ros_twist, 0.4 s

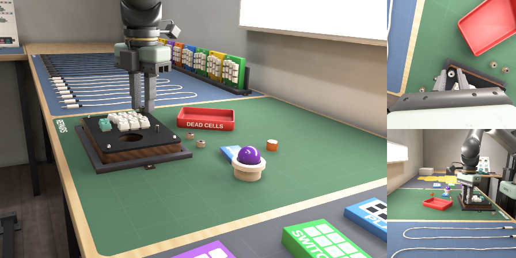R 334 -451 45, 0 0 -100, -87 -49 0, 26. Base. Camera -315 -247 235, 84 -42 -34, -43 -90 3

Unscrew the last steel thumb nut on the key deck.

twist: {linear: {x: 0.002, y: -0.001, z: 0.003}, angular: {x: -0.02, y: -0.01, z: -2.13}}
gripper: {position: 0.030}
cmd_vel: {linear: {x: 0.000, y: 0.000}, angular: {z: 0.000}}
